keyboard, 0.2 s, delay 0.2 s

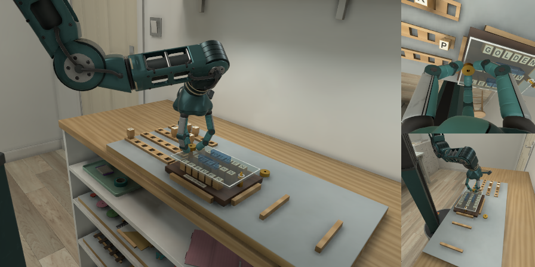R -6 316 699, 1 100 0, 52 -1 -85, 25, tips 0 -20 153, 18 10 152, -18 11 153. Base. Camera 402, 2 37 93, 100 -6 0

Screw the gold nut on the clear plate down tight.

> e20 x17 thumb 0 6 -2 index -7 -4 -4 middle 7 -4 -4
